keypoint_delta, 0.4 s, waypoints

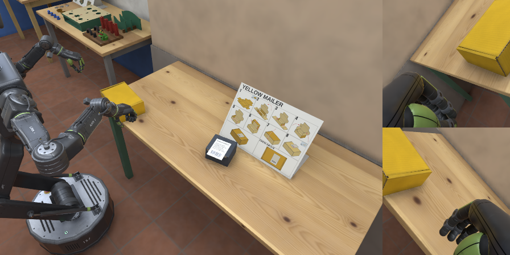R -316 843 926, 4 100 7, 46 -8 89, 29, tips 15 25 124, 21 69 126, 4 69 125, -12 70 122, -27 71 109. L -677 848 1394, 9 100 3, -97 10 -22, 0, tips 15 -39 125, 21 -51 125, 4 -50 125, -13 -51 121, -27 -53 109. Base. Camera 1808, 0 69 72, 100 0 0

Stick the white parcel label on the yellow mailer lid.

R504502498498499500498499500t500500500i500500500m500499500l500500500 L503500498500499500500499500t500492497i500504499m500502499r500499500l500500500 B530405469
